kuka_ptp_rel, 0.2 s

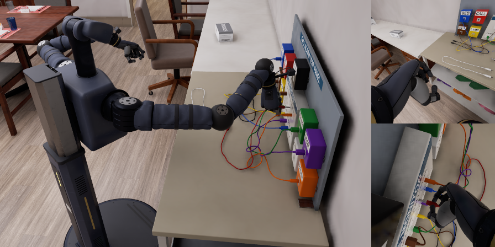R joints 82 45 -62 61 -121 98 -13, 690 -446 144, 70 6 -71, -62 -44 -65, 0, tips 18 36 106, 19 59 108, 7 45 63, -10 43 56, -22 42 50. L joints 106 88 -86 132 90 -60 62, 437 250 224, 4 -50 -87, -100 -7 0, 13, tips 17 -27 107, 17 -67 107, 6 -43 74, -10 -40 66, -21 -39 59. Torso joints 594. Base. Camera -424 -1126 941, 53 63 -57, 75 -66 -4

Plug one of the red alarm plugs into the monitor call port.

R: PTP_REL {A1 0.02, A2 -0.12, A3 -0.03, A4 -0.30, A5 -0.05, A6 -0.13, A7 -0.14}
R: GRIP(0.0)
R: SET_thumb({thumb_x -0.3, thumb_y 1.0, thumb_z -0.5})
R: SET_index({index_x 0.0, index_y -1.0, index_z -0.5})
L: GRIP(13.2)
